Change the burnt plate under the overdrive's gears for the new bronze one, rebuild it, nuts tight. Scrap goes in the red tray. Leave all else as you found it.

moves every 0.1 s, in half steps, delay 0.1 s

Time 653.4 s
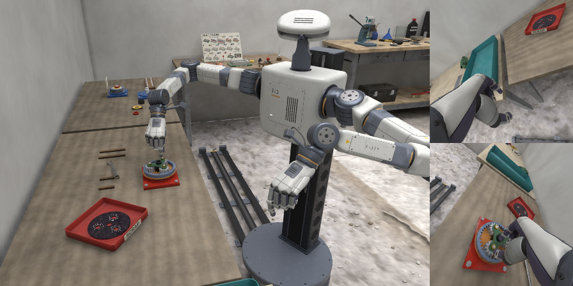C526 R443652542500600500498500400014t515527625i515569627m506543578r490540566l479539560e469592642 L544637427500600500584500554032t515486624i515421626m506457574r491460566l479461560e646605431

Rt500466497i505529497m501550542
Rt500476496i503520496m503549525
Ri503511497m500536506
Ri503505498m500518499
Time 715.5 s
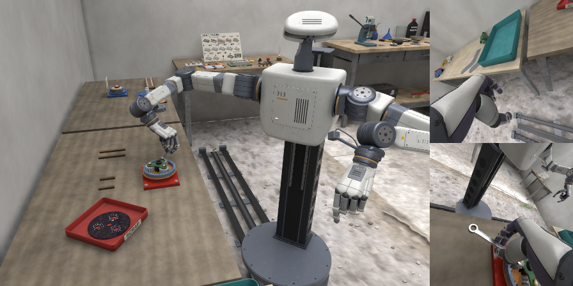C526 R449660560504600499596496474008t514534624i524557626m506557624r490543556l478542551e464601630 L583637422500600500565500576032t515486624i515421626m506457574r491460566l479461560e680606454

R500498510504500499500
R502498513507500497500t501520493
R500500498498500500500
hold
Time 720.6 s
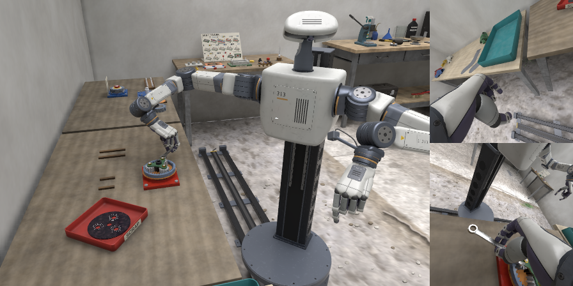C526 R449660563505600504596496472008t514534624i523557625m506557624r490543556l478542551e464600631 L583637422500600500565500576032t515486624i515421626m506457574r491460566l479461560e679606454

R500486512
R500484512t501518494m500490496
R501488506
hold
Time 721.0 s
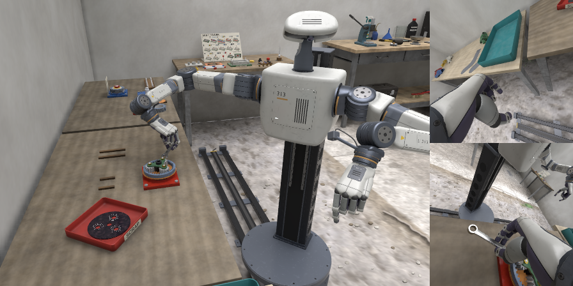C526 R449657565505600504596496472008t514534624i523557625m506557625r490543556l478542551e466601633 L583637422500600500565500576032t515486624i515421626m506457574r491460566l479461560e679606454

hold
hold
R503496494500486500500
R505492485500466500500t503519493i499492497m499490495
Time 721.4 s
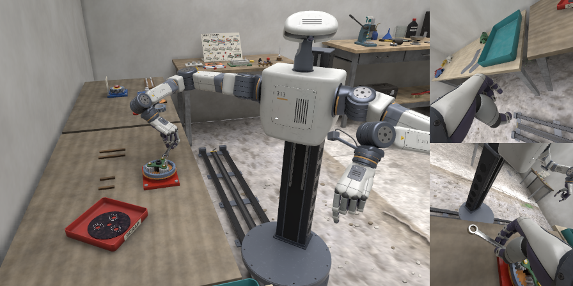C526 R450657565505600504596496472008t514534624i523556625m507557625r490543556l478542551e466601633 L583637422500600500565500576032t515486624i515421626m506457574r491460566l479461560e679606454

R509492471498438500500
R511496457496416499500
R513500447496398499500t497517494i497488496m499494497
R515502448498392500500t500509497m499499500
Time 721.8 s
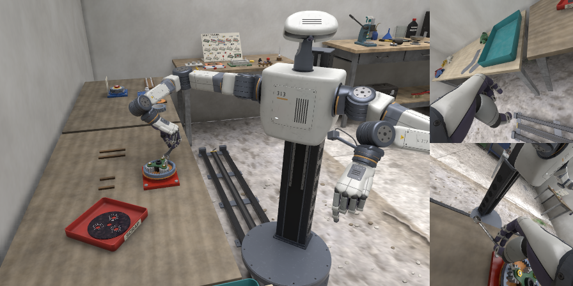C526 R451656561504600504600496508000t517544621i523553624m506551622r490543556l478542551e459598624 L583637423500600500565500576032t515486624i515421626m506457574r491460566l479461560e679606454

R516500452498392500500e459476406
R515500462498414498500t499495503i501499501m500501503r500497510l501497508e472478424
R508500479498452498500t499496503i501498501m501501503
R501500494t499498502m501499502
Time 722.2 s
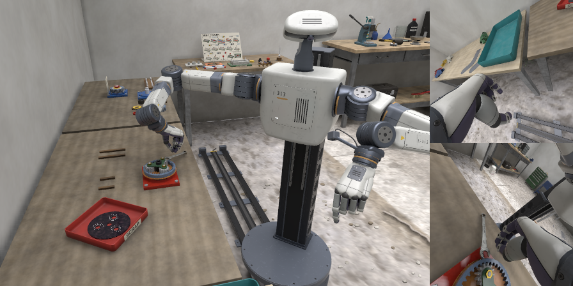C526 R454656551501600504571496571000t516544622i523553625m506551623r490542558l478541553e450593606 L583637422500600500565500576032t515486624i515421626m506457574r491460566l479461560e679606454

Rt499502501i500498500
R500500502500500500500t500503499i499498499m500499499
R501500506498512498500t500500499i499500499m500502499
R501500516494528497500t500493500i501509501m500509500
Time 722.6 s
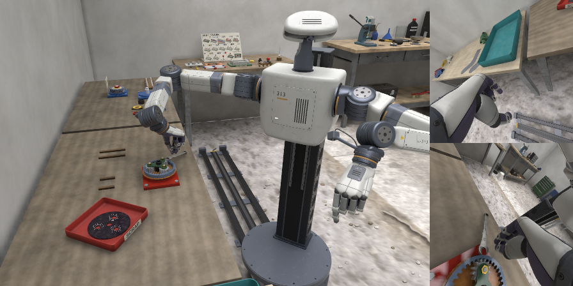C526 R454656551502600504566496575000t515541624i524552625m507551625r490540566l478539559e450592605 L583637422500600500565500576032t515486624i515421626m506457574r491460566l479461560e679606454

R501500533489554494500t500486500i502513500m500512500
R502500547485576493500t500486501i500514500m500514501
R505500556481590493500
R506500558480594497500i499504500e590548629
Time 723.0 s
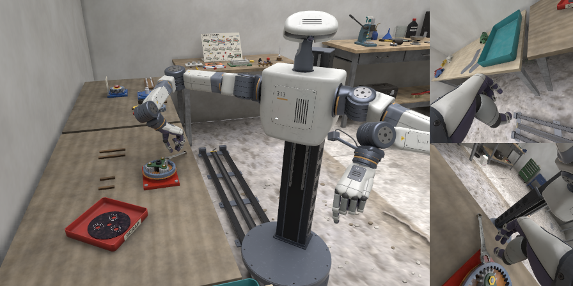C526 R455656556505600497586497551018t515530624i525563625m507563625r490540566l478539559e455596617 L583637422500600500565500576032t515486624i515421626m506457574r491460566l479461560e680606454

R508500558480594499500e608552628 L500500500
R509502554479592503500e622554616
R507514544483580505500e612540590
R503532527485564506500e593532563
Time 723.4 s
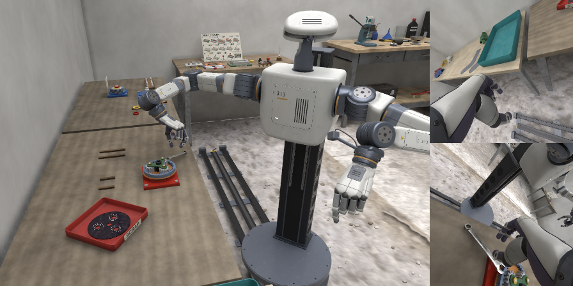C526 R456656567498598481599499488026t515526625i524567625m507568625r490540566l478539559e475605642 L583637422500600500565500576032t515486624i515421626m506457574r491460566l479461560e679606454

R500542512491540503500e553518531
R496538501e519512509
R497524495
hold
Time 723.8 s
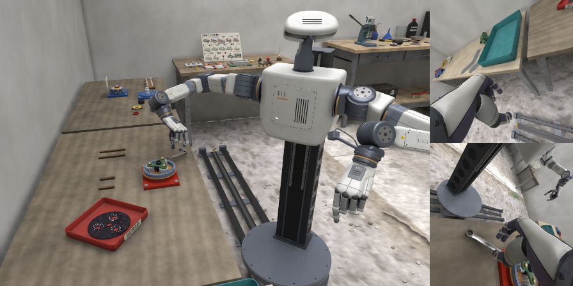C526 R456662570490597476591500458026t515526625i524567625m507568625r490540566l478539559e487610650 L583637422500600500565500576032t515486624i515421626m506457574r491460566l479461560e679606454

L500500500
R500500500
hold
hold
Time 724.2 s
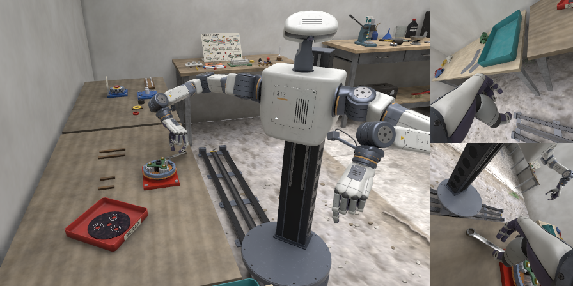C526 R456664570489597476591500458026t515526625i524567625m507568625r490540566l478539559e487610649 L583637422500600500565500576032t515486624i515421626m506457574r491460566l479461560e679606454

hold
hold
R502508498503502509500
R503518494503504517500
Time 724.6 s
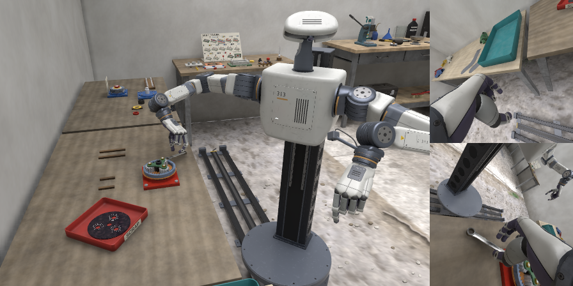C526 R455664569489597476591500459026t515526625i524567625m507568625r490540566l478539559e487610649 L583637422500600500565500576032t515486624i515421626m506457574r491460566l479461560e679606454

R503522494503504517500
R501520496502504511500
R499518496
R499516496
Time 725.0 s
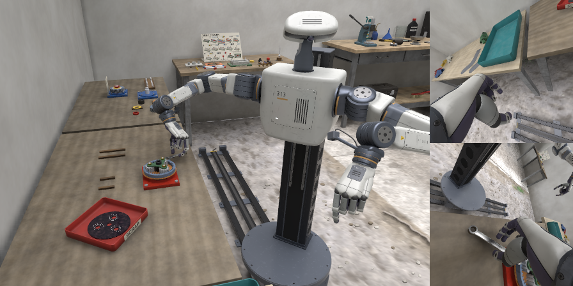C526 R455668569479596479589510456026t515526625i524567625m507568625r490540566l478539559e489609650 L583637422500600500565500576032t515486624i515421626m506457574r491460566l479461560e679606454

R498510498
hold
hold
R500500500
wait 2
Rt500507500i500496500m500495500
hold
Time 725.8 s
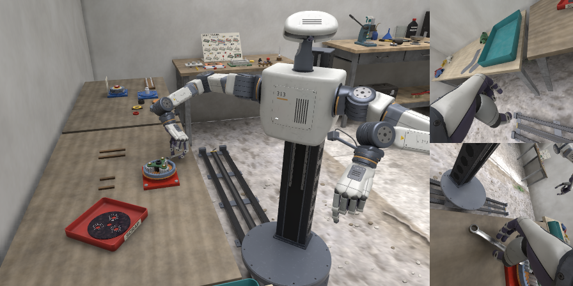C526 R455670568479596479589510456026t515526625i524567625m507568625r490540566l478539559e488609650 L583637422500600500565500576032t515486624i515421626m506457574r491460566l479461560e679606454

Rt500507500i500495500m500494500
Rt500506500i500495500m500494500
Rt499505500i500495500m500494500
Ri500495500m500497500
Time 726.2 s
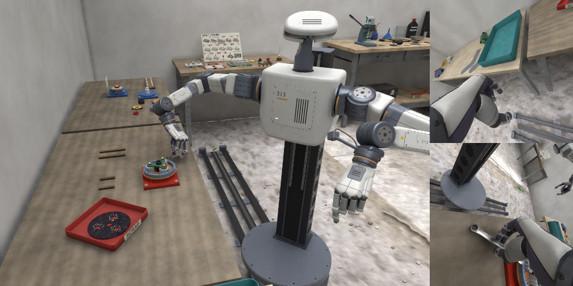C526 R455670568479596479589510456013t516534625i524562625m507561626r490540566l478539559e488609650 L583637422500600500565500576032t515486624i515421626m506457574r491460566l479461560e679606454

Rt500503499i500499500m500498499
Rt501508497i499498499m499497498r500500499
Rt501511497m499496498r500500497l501500497
Ri499496499m500495498
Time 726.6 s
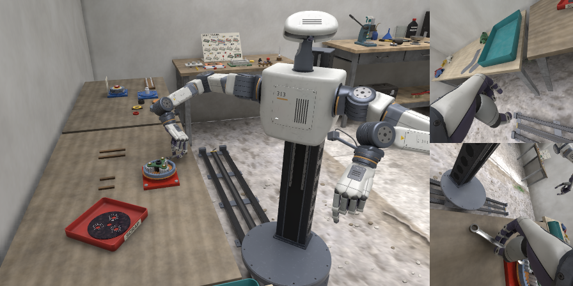C526 R455670568479596479589510456010t515534625i524560626m507560626r490540565l478539559e488609650 L583637422500600500565500576032t515486624i515421626m506457574r491460566l479461560e679606454

Rt500509498r500500497
Rr500500497l501501497
hold
Rr500500497
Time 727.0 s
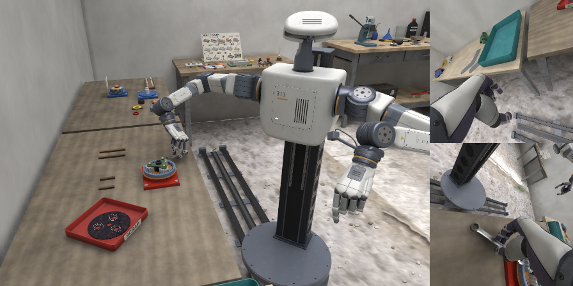C526 R455670568479596479589510456009t515536625i523560626m507560626r490540562l479539556e488609650 L583637422500600500565500576032t515486624i515421626m506457574r491460566l479461560e679606454

Rr500501498l500501498
hold
hold
Rr499501499l500501499
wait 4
Rt501511496i499495498m499494497r500501499
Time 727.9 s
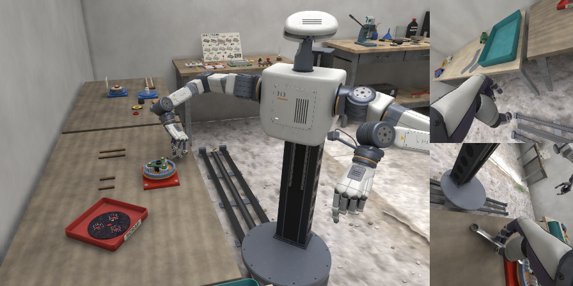C526 R455670568479596479589510456009t515536625i523560626m507560626r490541558l479541552e488609650 L583637422500600500565500576032t515486624i515421626m506457574r491460566l479461560e679606454

Rm499493497l500500499
R500492500r500501498
R500484500
R500478500500498498500m500498499r500501499e500502500
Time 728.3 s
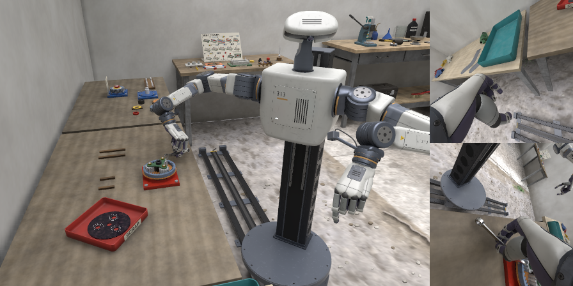C526 R455669568479596479589510456000t516543622i523557624m506555624r490542557l478541551e488609650 L583637422500600500565500576032t515486624i515421626m506457574r491460566l479461560e679606454

R500476500503496496500e494502497
R496470499506492491500i500498499e476494486
R494464497509486483500e459486477
R494462497512480478500t499503499e445484464
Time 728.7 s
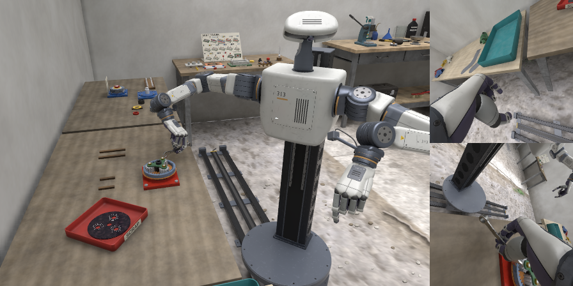C526 R455664568484597481591507460000t516543622i523556624m506555624r490543556l478541551e486609649 L583637422500600500565500576032t515486624i515421626m506457574r491460566l479461560e679606454

R494462497515476474500i500499500
R494460497517476474500m500498499
R495460495519476475500
R495464495518478479500
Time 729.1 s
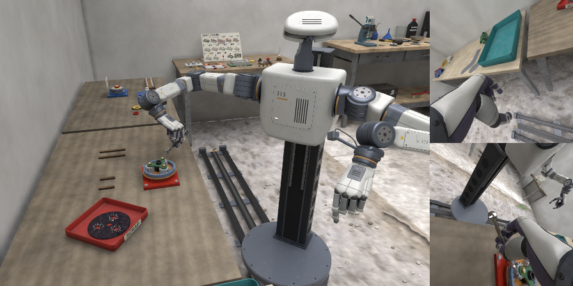C526 R455656568503599489597494475000t516544622i523556624m506555624r490543556l478541551e476605642 L583637422500600500565500576032t515486624i515421626m506457574r491460566l479461560e679606454

R496472497515482482500
R498484500508490489500
Rt500503499
hold
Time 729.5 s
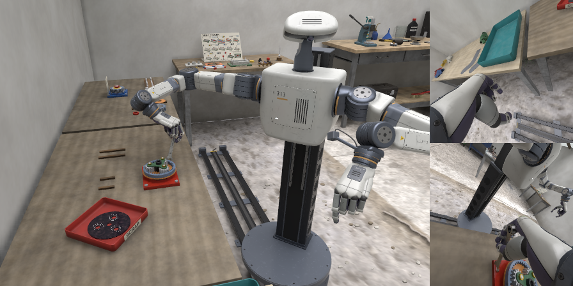C526 R454651568515599498598485484000t516544622i523556624m506554623r490543556l478541551e467601635 L583637422500600500565500576032t515486624i515421626m506457574r491460566l479461560e679606454

R500500500
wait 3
R496500497
R493500493
R490502488
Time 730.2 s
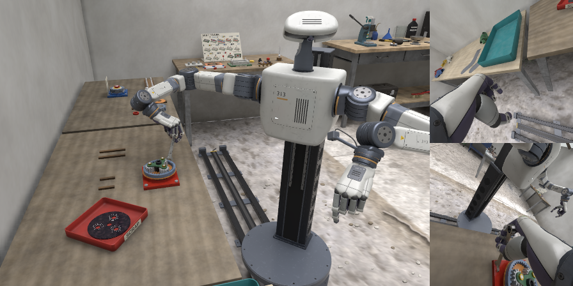C526 R454651568515599498598485484000t516545622i523556624m506554623r490543556l478541551e467601634 L583637422500600500565500576032t515486624i515421626m506457574r491460566l479461560e679606454

R488504488
R490506490
R493506495t500499500i500500501m500500501
R496506499t500497501i500501500m500501501r500499501l501500501
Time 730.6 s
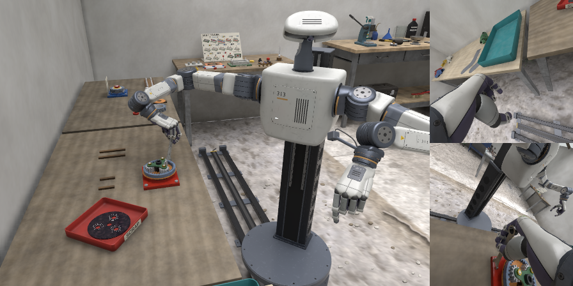C526 R452652566515599498598485484000t516545622i523556624m506554623r490543556l478541551e465600632 L583637422500600500565500576032t515486624i515421626m506457574r491460566l479461560e679606454

R499504506502498502500t499497503i501498501m500498502r500497510l501498509
R500504512t499498502i501497500m500497501
R502504514502498502500t499501501m500496500
R502504511500498502500t500501500i500498500m500499500
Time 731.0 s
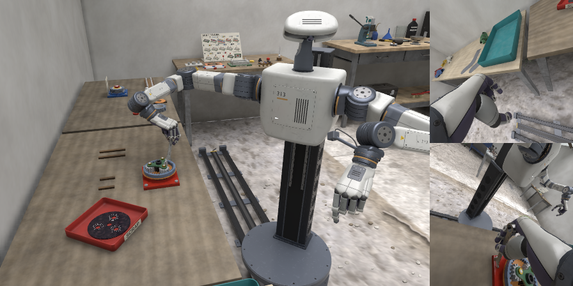C526 R452653566514599499598486485000t515541624i524555625m506553626r490540564l479539558e465600632 L583637422500600500565500576032t515486624i515421626m506457574r491460566l479461560e679606454

Rt500505498i499499499m500498498r500500499l500500499
R500500502r500500497l500500497
Ri499499500m499497499
R500500500r500500497l500500497
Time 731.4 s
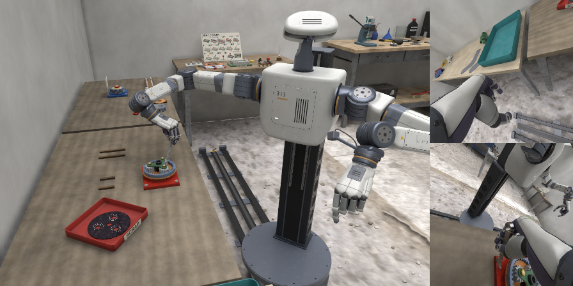C526 R452653568513599499598487485000t515543624i523553624m507552625r490540565l479539559e466600633 L583637422500600500565500576032t515486624i515421626m506457574r491460566l479461560e679606454

R502502500r500501498
R501504504m500498499r500501498l500501498
R501506508500502502500
R500508510
